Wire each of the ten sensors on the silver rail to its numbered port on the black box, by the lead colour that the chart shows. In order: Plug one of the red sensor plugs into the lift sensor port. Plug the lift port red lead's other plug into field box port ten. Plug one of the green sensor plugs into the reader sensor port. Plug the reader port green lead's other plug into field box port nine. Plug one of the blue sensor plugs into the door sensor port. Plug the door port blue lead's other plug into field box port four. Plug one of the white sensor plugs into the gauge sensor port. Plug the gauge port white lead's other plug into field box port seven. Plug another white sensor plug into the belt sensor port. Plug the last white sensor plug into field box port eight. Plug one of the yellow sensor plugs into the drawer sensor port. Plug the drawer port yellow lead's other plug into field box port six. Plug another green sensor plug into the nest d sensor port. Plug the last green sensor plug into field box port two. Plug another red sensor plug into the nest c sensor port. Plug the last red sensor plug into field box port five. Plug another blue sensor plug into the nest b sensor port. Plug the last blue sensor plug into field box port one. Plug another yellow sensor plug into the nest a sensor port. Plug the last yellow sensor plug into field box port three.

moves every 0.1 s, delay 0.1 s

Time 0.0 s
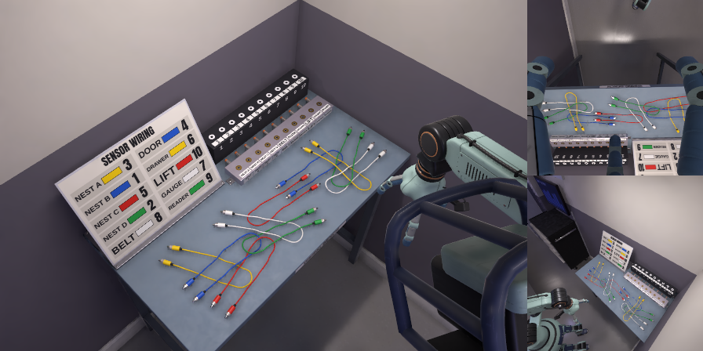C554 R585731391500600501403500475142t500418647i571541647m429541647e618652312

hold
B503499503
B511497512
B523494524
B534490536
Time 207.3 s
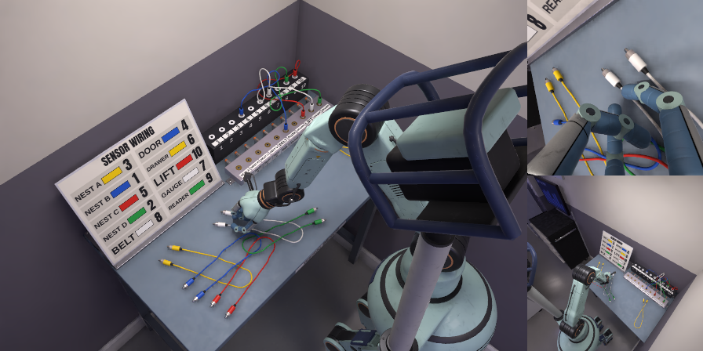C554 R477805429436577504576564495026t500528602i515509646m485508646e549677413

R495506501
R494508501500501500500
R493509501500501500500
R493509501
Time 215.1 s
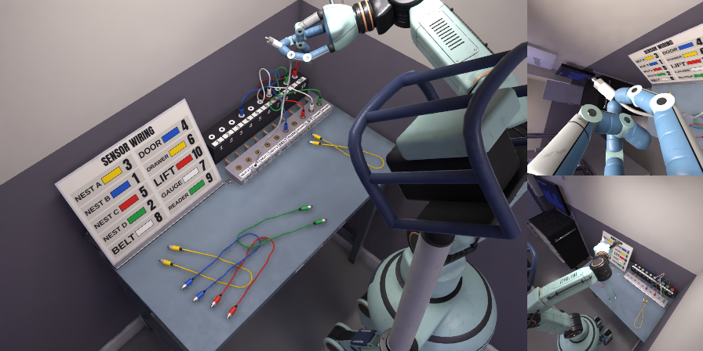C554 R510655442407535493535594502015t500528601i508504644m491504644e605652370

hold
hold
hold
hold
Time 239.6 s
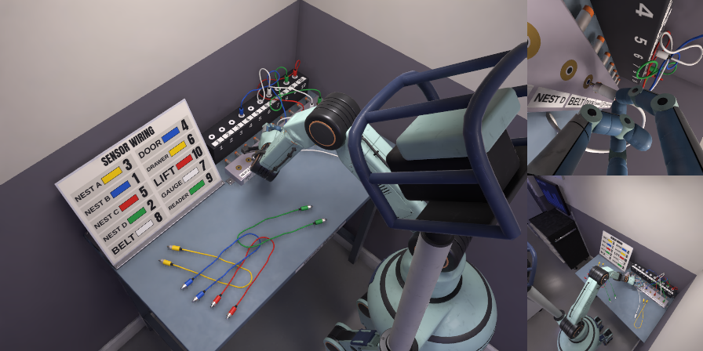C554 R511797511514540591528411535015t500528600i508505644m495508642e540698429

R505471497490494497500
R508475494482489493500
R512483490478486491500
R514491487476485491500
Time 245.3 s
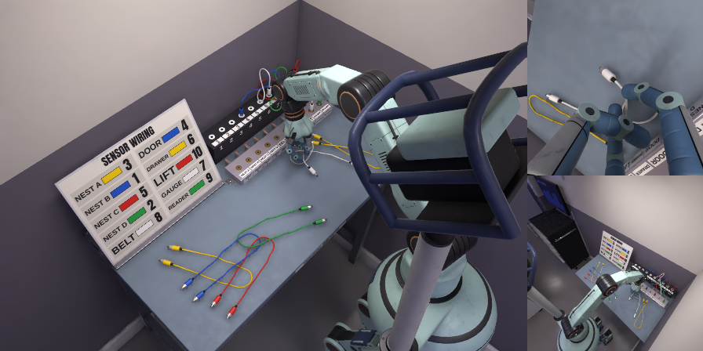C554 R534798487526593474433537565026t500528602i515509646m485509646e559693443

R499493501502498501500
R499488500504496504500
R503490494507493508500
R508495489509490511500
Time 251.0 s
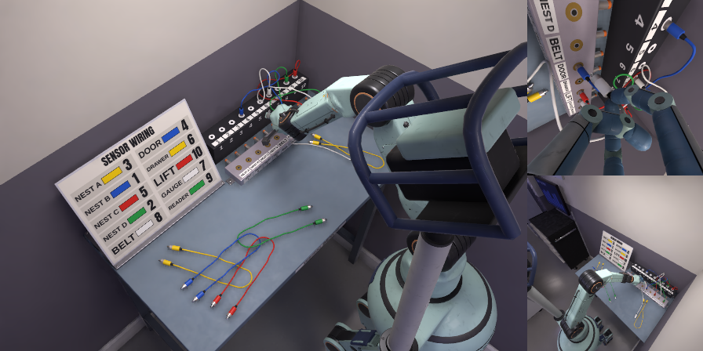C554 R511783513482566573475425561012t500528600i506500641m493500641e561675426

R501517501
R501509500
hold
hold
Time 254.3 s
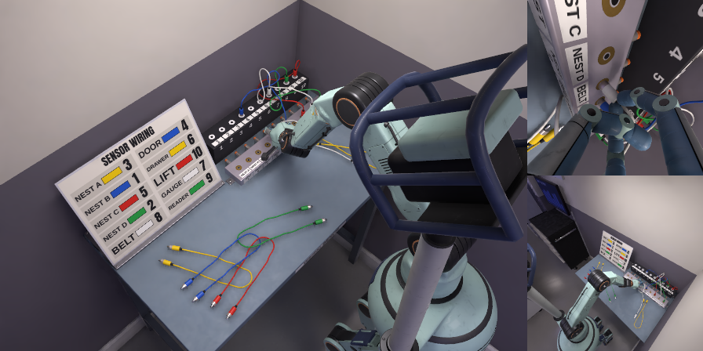C554 R511801512480564574479424561017t500528600i507508643m490507643e554686433

R499503502
R499497503
R499493503
R499493502
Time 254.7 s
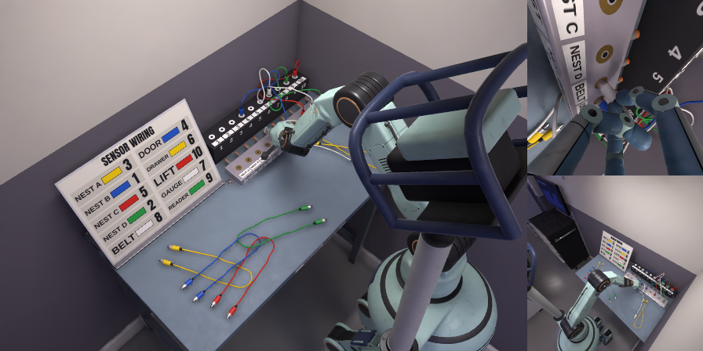C554 R511800512480565573478424562015t500528600i507505642m491504642e555685433

R499494501
R500495500
Ri482499489
Rt500500501m517500490
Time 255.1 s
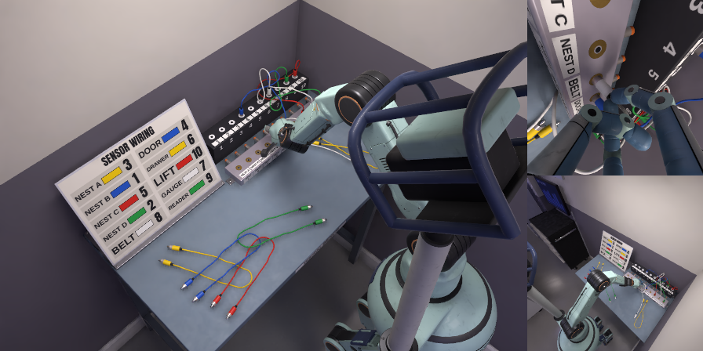C554 R511798513481566573478425562012t500528600i507499641m493498641e556684432

Rt500500502m516501491
hold
hold
hold
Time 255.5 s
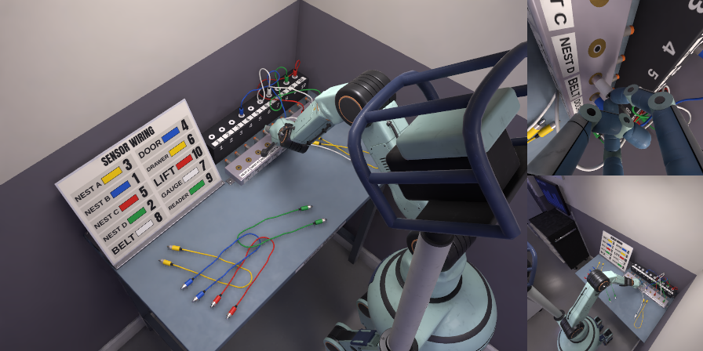C554 R511798513481566573478425562012t500528602i507499641m493498641e556684432

Rt500500499i510506502m490506502
Rt500500498i508505500m492505500
Ri508504499m492505499
Ri509506503m491507503
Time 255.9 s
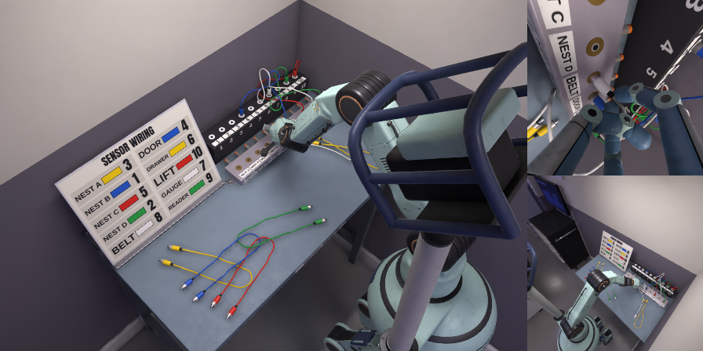C554 R511797513480566573478425562020t500528601i512503641m487502641e556684432

Ri504505505m496505505
Rt500500501i500503504m501503504
Rt500500502i498502503m503502503
hold
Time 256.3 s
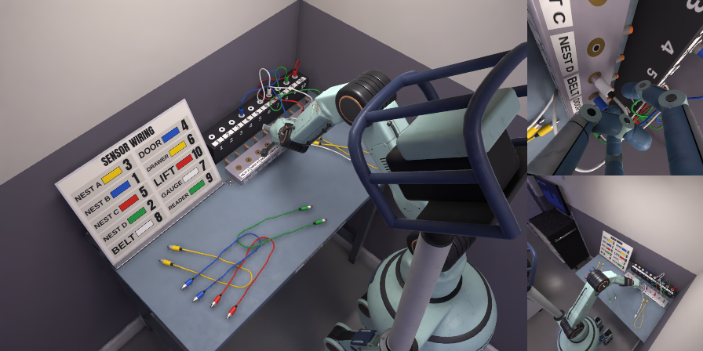C554 R511797513480566573478425562027t500528601i517508645m483507645e556684432

hold
hold
R503495488
R506490477501499499500
R510486471503497491500
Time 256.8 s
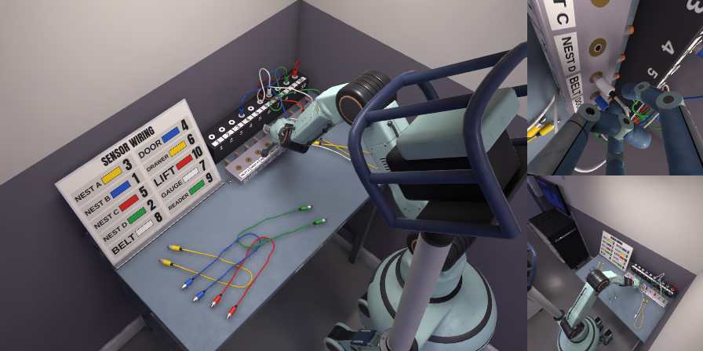C554 R511797511481566573478425562026t500528602i516509646m485508646e556683431

R513487471505496483500
R516489478505496477500
R518493485504496474500
R519496490502497472500
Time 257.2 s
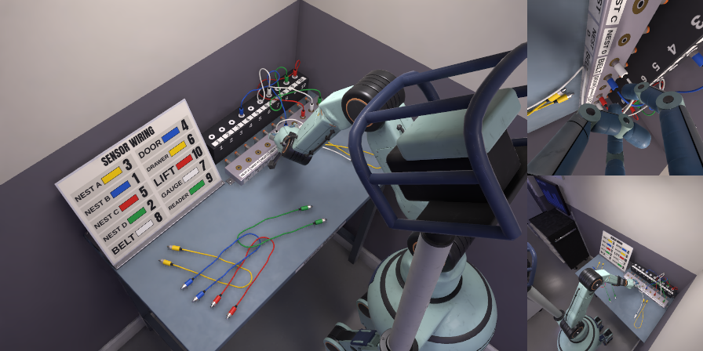C554 R517791500490564576459428555026t500528602i515509646m485508646e557676423

R520497493501499472500
R521498496498501472500
R521499498495502472500
R521500499492503473500
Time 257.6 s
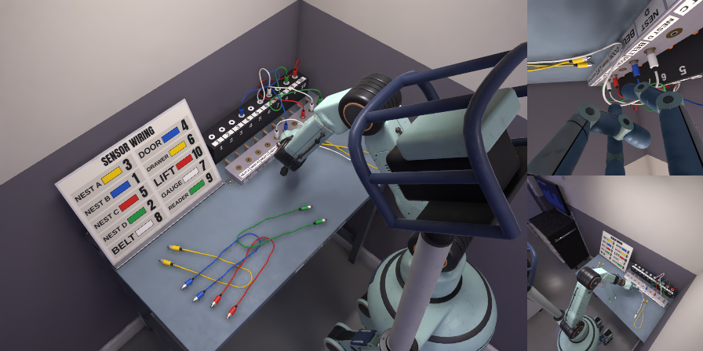C554 R527789496514562577432450553026t500528602i515509646m485508646e555677421

R521501500490504474500
R522502501487505476500
R522502502484506478500
R522503502480507481500
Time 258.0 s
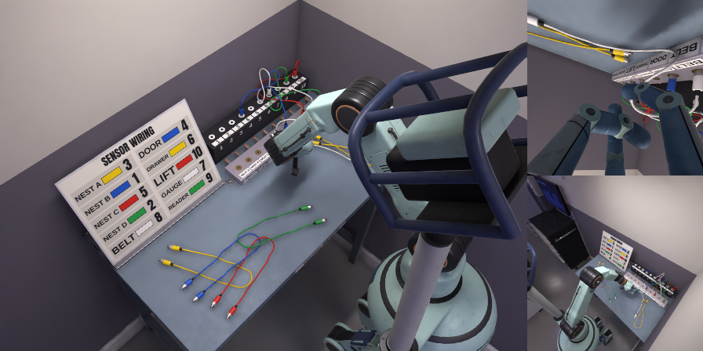C554 R537789496541562567422487561026t500528602i515509646m485508646e552681423

R522504503478508484500
R521505503477507488500
R521505503475507492500
R521506503474507495500
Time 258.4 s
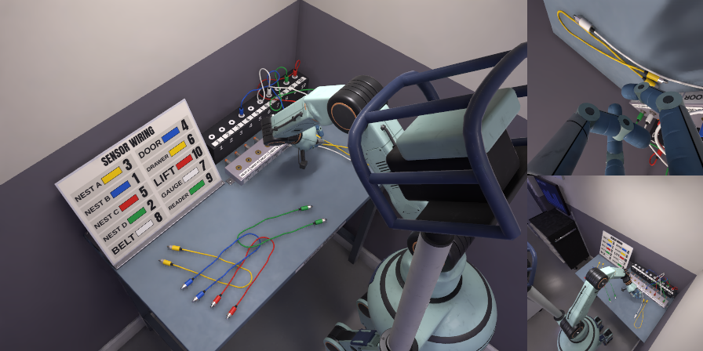C554 R547791497563566541430526566026t500528602i515509646m485508646e551686430

R521508503473506498500
R520508502473505502500
R520509501474505504500
R520512500474505506500
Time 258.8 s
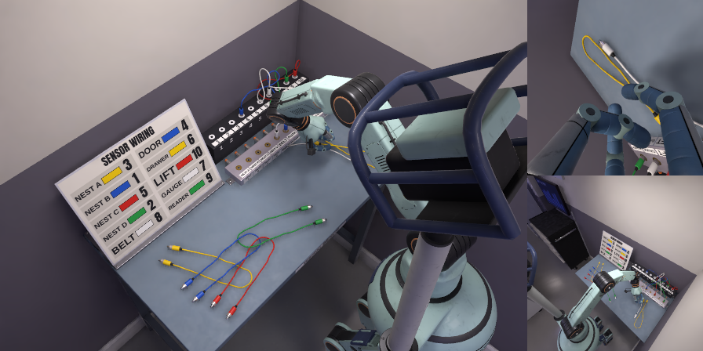C554 R557794497568573507436553556026t500528602i515509646m485508646e555692440

R519514500475504508500
R516514498481503508500
R513514496487502506500
R511513495493501503500
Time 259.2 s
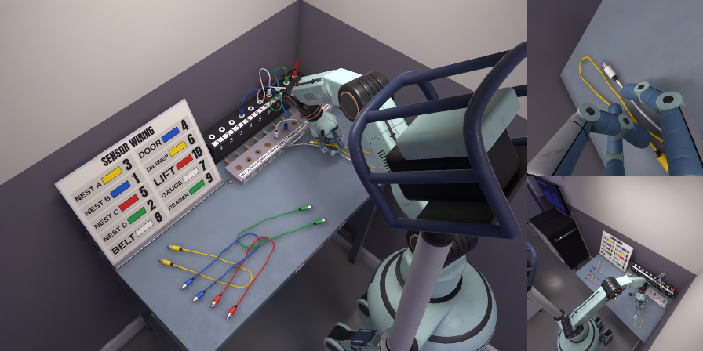C554 R564800496561577479434563540026t500528602i515509646m485508646e561700450

R509511496
R505507497
hold
hold
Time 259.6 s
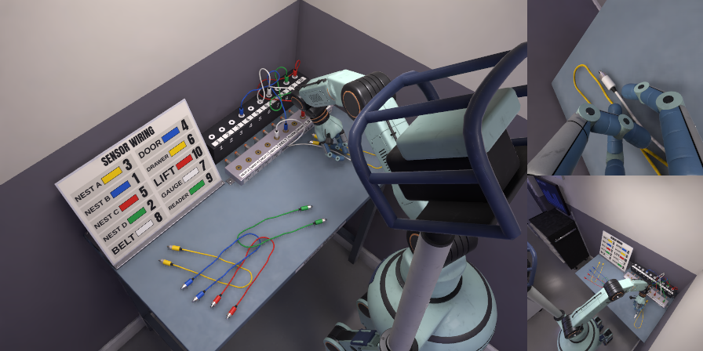C554 R568805494557577471432564535026t500528602i515509646m485508646e563702452

hold
R504503501500503500500
R508505503500507500500
R511507504500508500500
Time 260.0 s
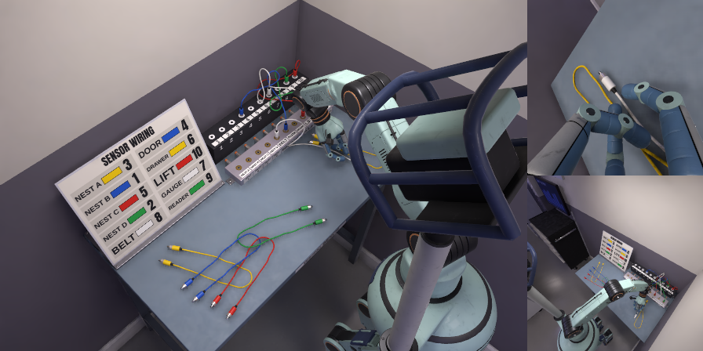C554 R569806494556577469433564537026t500528602i515509646m485508646e564702453

R511508503500508500500
R509509499
R507509497500502500500
R505508497
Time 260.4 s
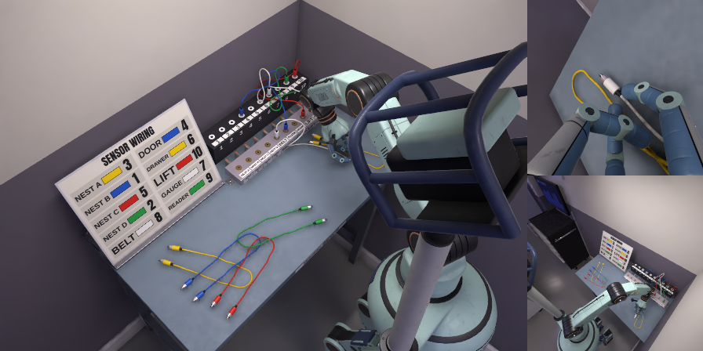C554 R573809494553576464437564543026t500528602i515509646m485508646e566705456

R503508498
R501507499
R500506500m500500501
Ri500503501m499503502
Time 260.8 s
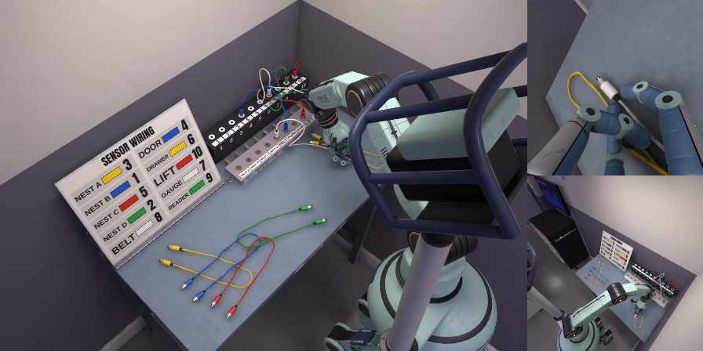C554 R574812494553577464437564543025t500528602i515507646m485507645e567706457

R501504500i500507503m499507503
Ri500510504m498510504
Ri499513504m498513504
Ri489503500m510503501
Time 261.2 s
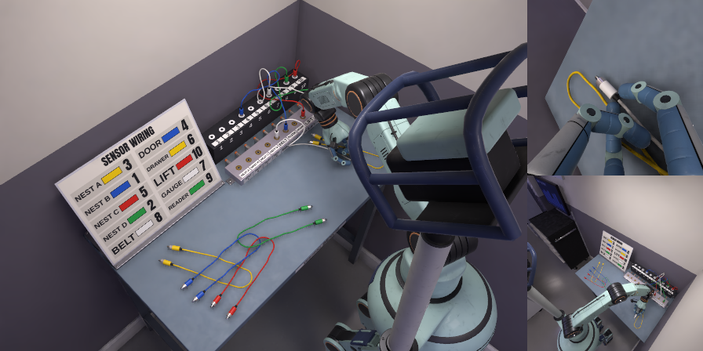C554 R574812494553577464437564543023t500528602i514505646m486505646e567707457

Ri481494490m518494490
Ri484494490
Ri490498493m510498493
Ri489500495m510501495
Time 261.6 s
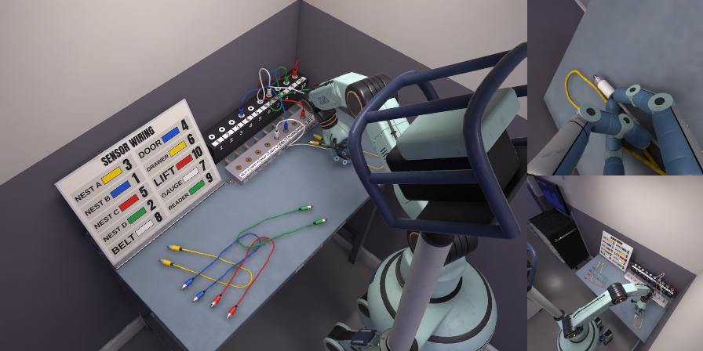C554 R575813494553577464437564543014t500528602i508502643m492501643e567707457

Ri488500494
Rt500500499i488499494m511501495
hold
hold
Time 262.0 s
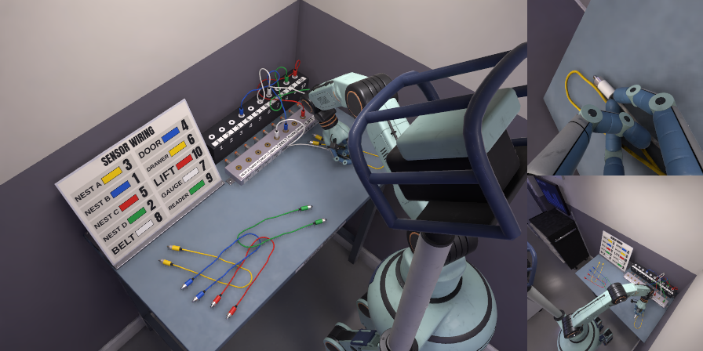C554 R575813494553577464437564543014t500528601i508502643m491502643e567707457

hold
R500488500
R499473501501500501500
R495462506505501507500
R489457512510501513500
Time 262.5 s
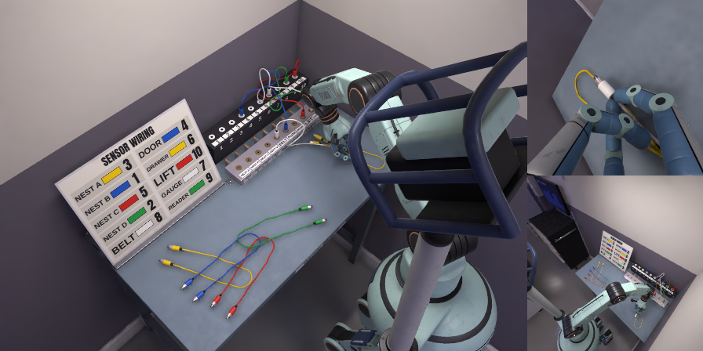C554 R574806494551578465436562545014t500528601i508503643m491502644e567703455

R482459520513502515500
R477464526513502516500
R474469530512502516500
R472473531512502515500
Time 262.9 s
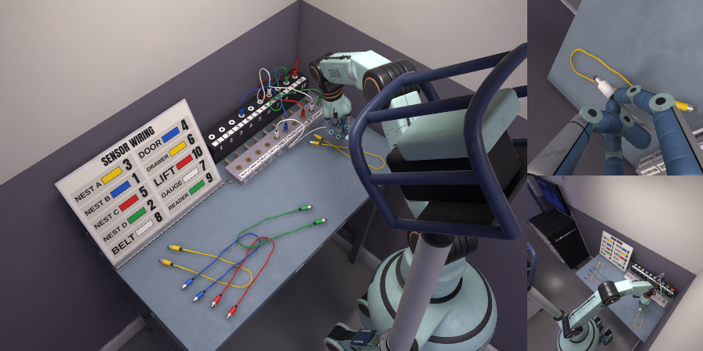C554 R565789504531593480425536555014t500528601i508503643m491502644e573688447

R471475532513502515500
R470477533513501516500
R470479533513501516500
R470481534513502515500
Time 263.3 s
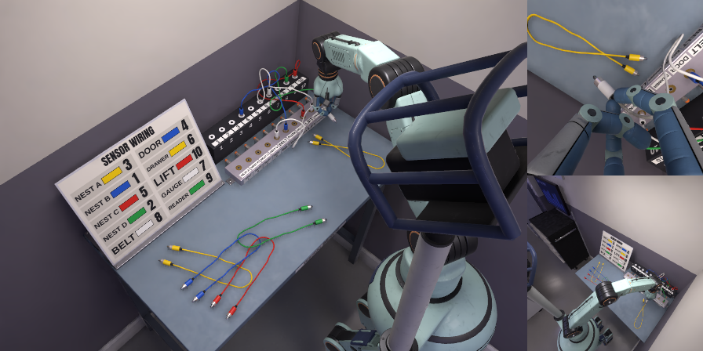C554 R551778519508600498421508561014t500528601i508503643m491502644e575684445

R469482535513502516500
R469484535513502516500
R468486536514502517500
R467488536514502517500
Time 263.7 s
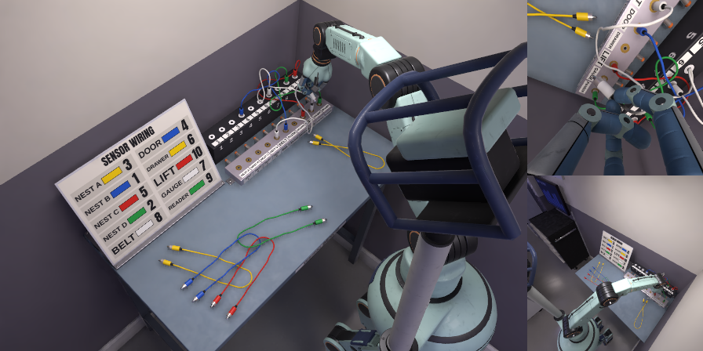C554 R537770534485597517425478562014t500528601i507503643m491502644e576684446

R468491536515502517500
R467495537516502519500
R467503535517501521500
R469510533517502521500
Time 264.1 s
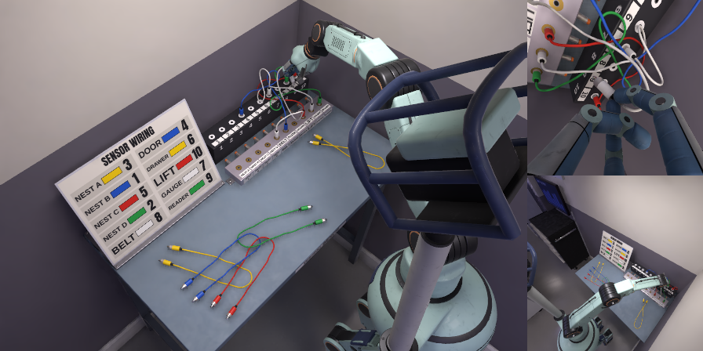C554 R521766551461584537437446556014t500528601i507503643m491502644e575688449

R480520523514502517500
R491526511510502512500
R498524504506501506500
R500519501
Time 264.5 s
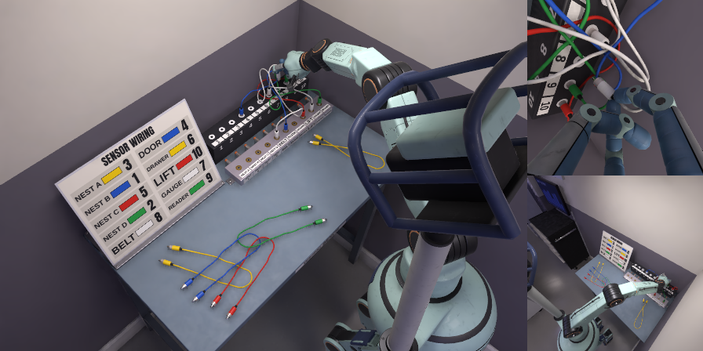C554 R513773559446567551452425546014t500528601i507503643m491503644e574694453

R500511500
hold
hold
hold
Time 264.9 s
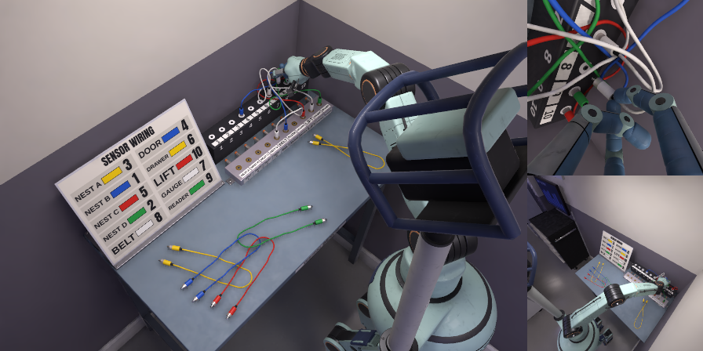C554 R514777559445566552452425545014t500528601i507503643m491503644e574696454

R500503500500500502500
R500507501500500503500
R500509501500500504500
R500508500500500504500
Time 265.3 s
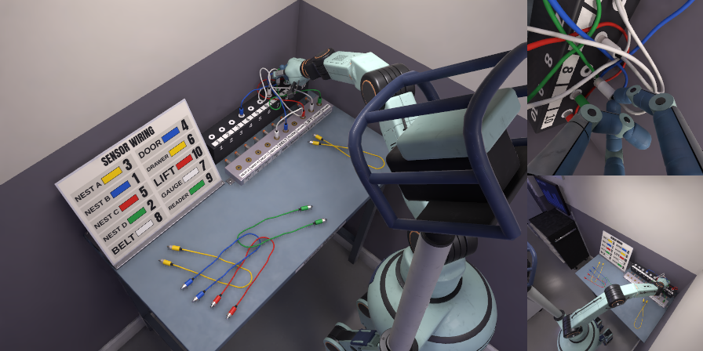C554 R513779559443564552455423545014t500528601i507503643m491503644e574697455

R501507500501500503500
R501505501501500502500
hold
R500501500500500501500
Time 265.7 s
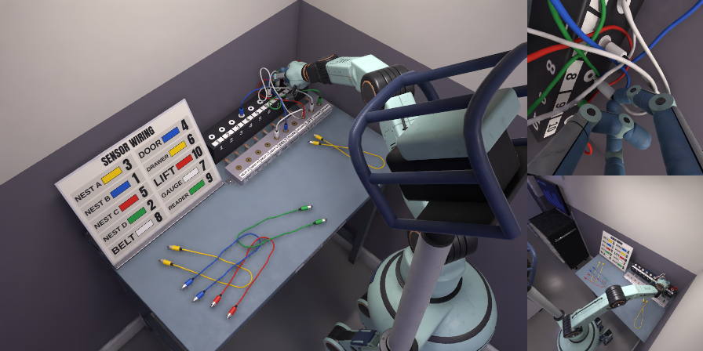C554 R514781559441561552458421544014t500528601i507503643m491503644e574698456

hold
hold
R500501500
R500502500501500499500
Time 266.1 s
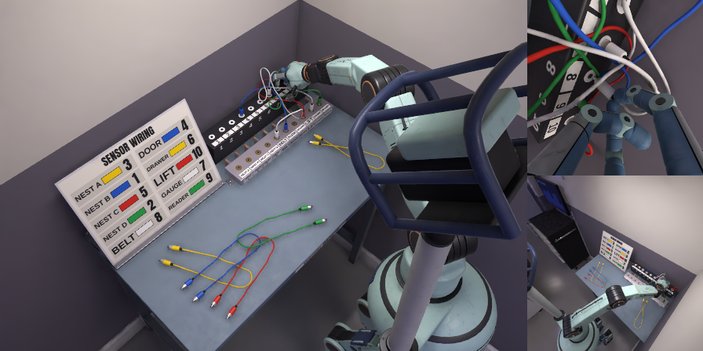C554 R514782559440561552458421544014t500528601i507503643m491503644e574699456

R500503500501500498500
R500503500501500498500
R500504500
R500504500
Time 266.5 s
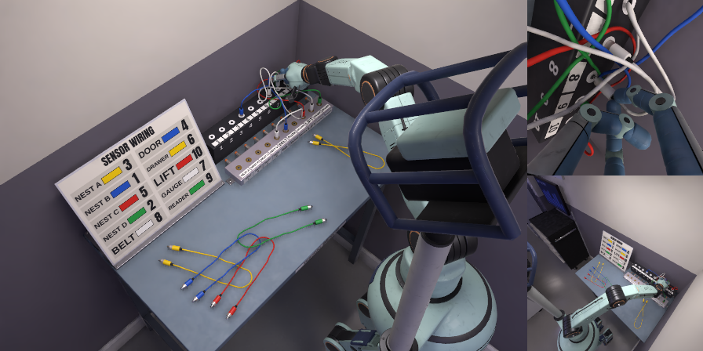C554 R514782560442561553457421543014t500528601i507503643m491503644e574699456

R500505500
R500506499
R501508499
R501510499
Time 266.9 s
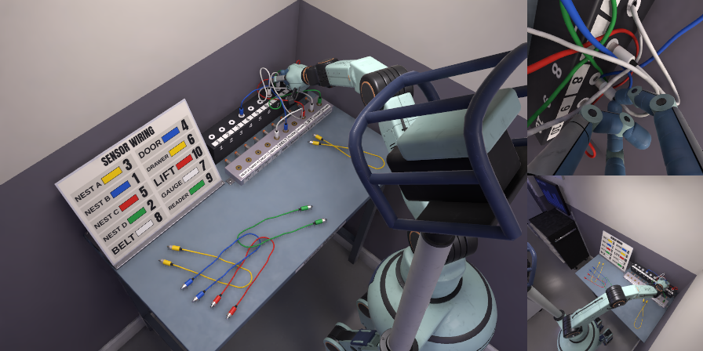C554 R514784559442561554457421543015t500528601i507505644m491505644e574699456

R501511499
R500512499
R500514499
R501515499i489491493m511493494
